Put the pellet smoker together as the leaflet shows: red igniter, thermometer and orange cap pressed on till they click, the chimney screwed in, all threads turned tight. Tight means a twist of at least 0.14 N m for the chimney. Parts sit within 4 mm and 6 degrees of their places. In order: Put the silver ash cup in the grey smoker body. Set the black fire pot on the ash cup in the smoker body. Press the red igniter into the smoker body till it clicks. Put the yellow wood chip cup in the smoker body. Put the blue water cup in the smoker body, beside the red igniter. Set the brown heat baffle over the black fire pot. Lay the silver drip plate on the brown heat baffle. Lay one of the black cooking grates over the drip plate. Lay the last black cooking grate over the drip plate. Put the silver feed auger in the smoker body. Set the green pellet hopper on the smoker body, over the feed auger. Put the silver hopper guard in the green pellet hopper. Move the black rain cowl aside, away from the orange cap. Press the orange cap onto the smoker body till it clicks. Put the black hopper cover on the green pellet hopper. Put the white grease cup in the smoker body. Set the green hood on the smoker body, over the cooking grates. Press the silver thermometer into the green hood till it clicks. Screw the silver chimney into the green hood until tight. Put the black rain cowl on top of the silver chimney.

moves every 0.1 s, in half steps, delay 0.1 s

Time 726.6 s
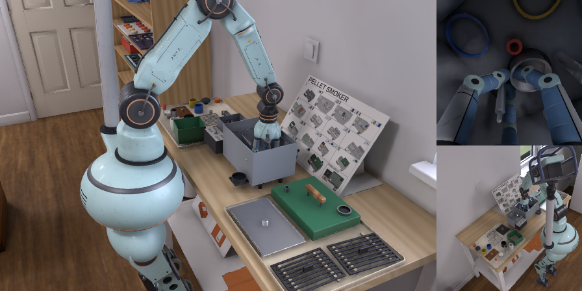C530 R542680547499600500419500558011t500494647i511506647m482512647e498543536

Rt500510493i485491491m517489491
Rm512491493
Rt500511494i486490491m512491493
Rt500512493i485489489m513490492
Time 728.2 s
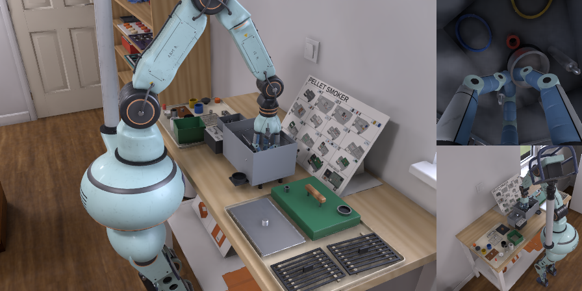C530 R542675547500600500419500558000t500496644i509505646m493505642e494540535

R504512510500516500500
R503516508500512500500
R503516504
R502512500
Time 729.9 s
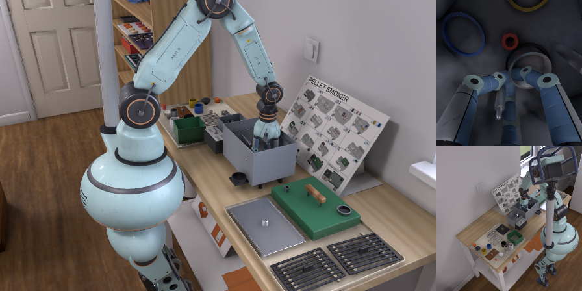C530 R542680548500600500423500564000t500496644i509504645m494505642e498543537

Rt500499500i501500500m499501500
Rt500497500i503501500m497502500
Rt500496500i503502500m496502500
hold
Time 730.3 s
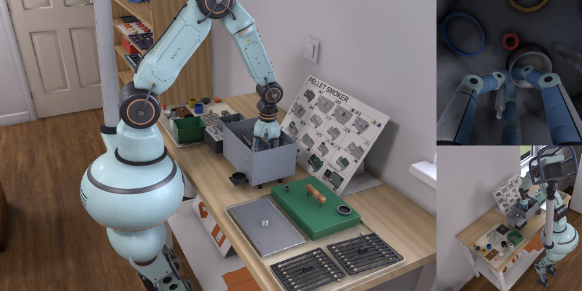C530 R542680548500600500423500564004t500493645i512506646m493507642e498543537

Rt500498500
Ri500500499m497499501
Ri499500500m497499501
hold
Rm497498501
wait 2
Rt500493501i502501500m491500502
Rt500492501i503502500m488502503
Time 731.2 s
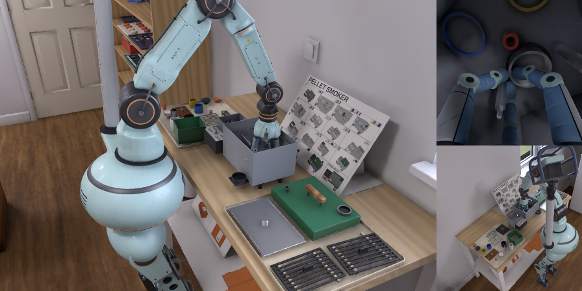C530 R542680548500600500423500564009t500491645i513507646m489509643e498543537

Rt500492501i503502501m486503504
Rm488502504
Rm496502502
R500500500i501501500m505499500
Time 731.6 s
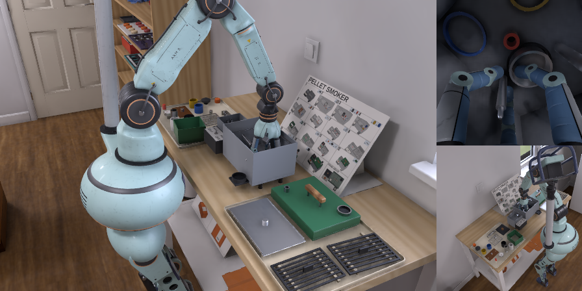C530 R542680548500600500423500564026t500482646i516509646m475511647e498543537

Rm509498499
hold
hold
R500482500
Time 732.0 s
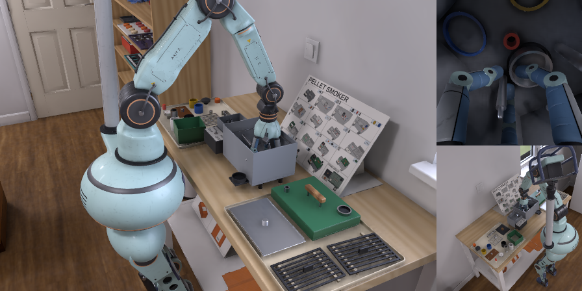C530 R542680548500600500423500564023t500482646i516509646m482510647e498543537

R500460500m502499500
R500436500
R500422498
R500410498m502498499
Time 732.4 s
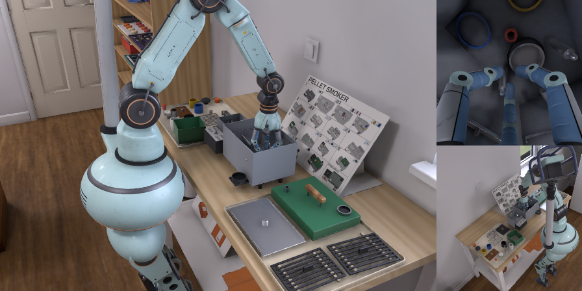C530 R543670548500600500423500564022t500482646i516509646m483510647e493539536

R494406503500502502500
R482408523500510502500m500499500
R463416547500518500500t500493500i505503500m494504500
R441446571500524500500t500481500i516509500m483510500
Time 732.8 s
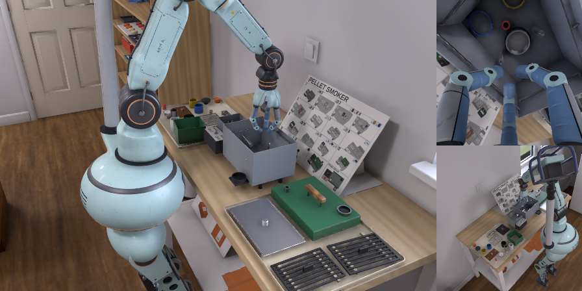C530 R540650551500600500427500568021t500481646i516509646m484509646e479531533

R427480585500526502500t500480500i517510500m482511500
R424506593500530502500i514508500
R424516595502532502500t500494500
R422518594502534502500
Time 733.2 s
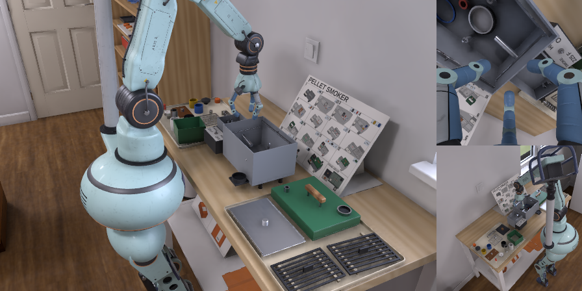C530 R523647572501600500445501584062t500461646i534519646m466520647e466527536

R420518594502536502500
R420520594502536502500
R422520594503536504500
R420520596503536504500
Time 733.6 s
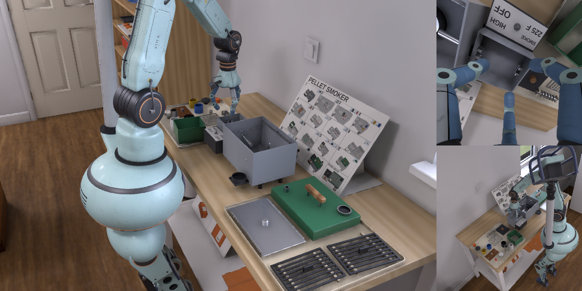C530 R508650589501600499466501594063t500460646i535520646m466520646e464527541

R420520596502536502500
R420518594502536502500
R420518596502536502500
R422520594502534502500
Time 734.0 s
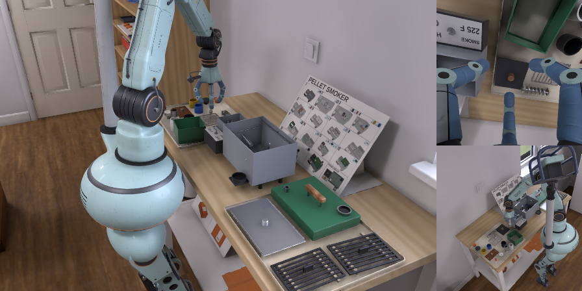C530 R489654612501600499496501600063t500460646i535520646m466520646e462531555

R422524594502532502500
R422528594502528502500
R429534585502524502500
R444544566502520502500
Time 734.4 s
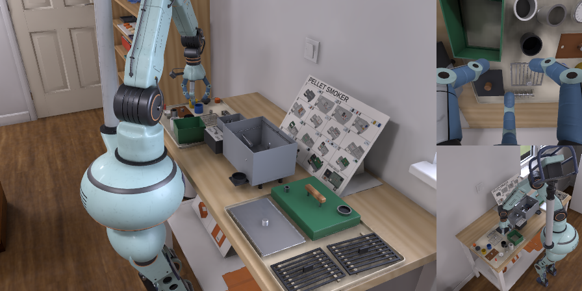C530 R475658630501600499515501599063t500460646i535520646m466520646e460535565

R463548545502514502500
R483532521502508502500
R495512507
R500502500502500502500
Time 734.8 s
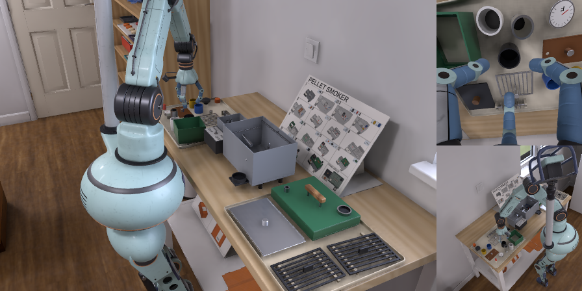C530 R468666638501600500524500597063t500460646i535520646m466520646e458542576

hold
R500500500
R500502500
R500518500
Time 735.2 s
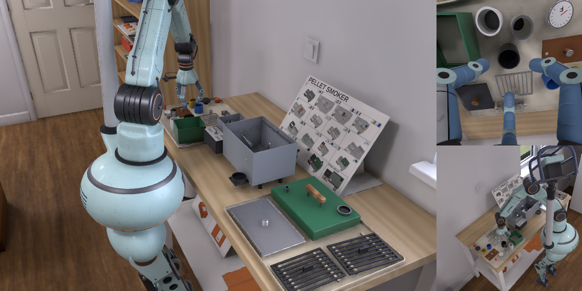C530 R468666637500600500524500597063t500460646i535520646m466520646e458542576

R502538500
R502554502
R502562502
R500562500
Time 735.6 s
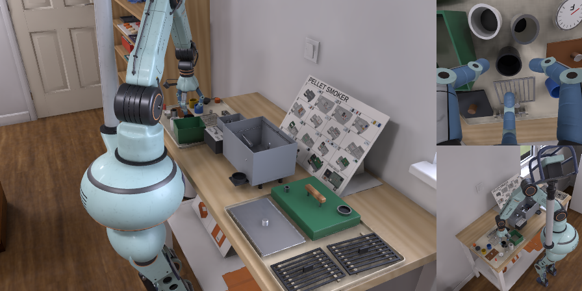C530 R468675638500600500524500597063t500460646i535520646m466520646e459545580

R500552500
R500532500
hold
hold
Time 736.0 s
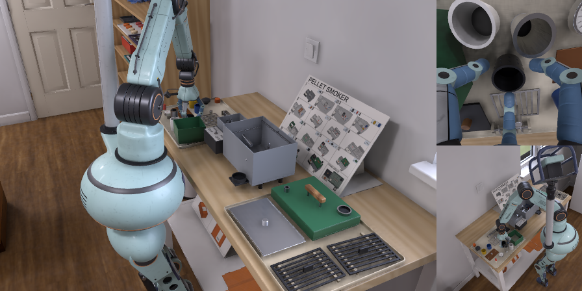C530 R468684638500600500524500597063t500460646i535520646m466520646e460551586

hold
hold
Rt500505500i496498500m504497500
hold
Ri496498500
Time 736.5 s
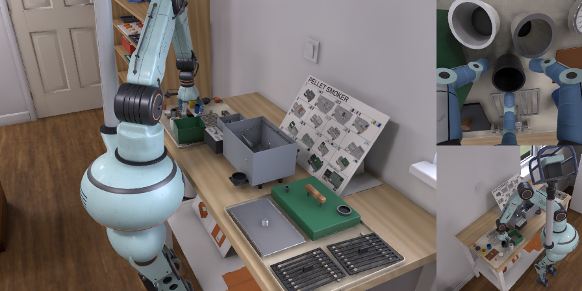C530 R468684638500600501524499597060t500463646i533519646m467519647e460551586

Rt500505500i496498500m504498500
Ri496498500m504498500
Rt500505500i496498500m504498500
Rt500505500i496498500m504498500
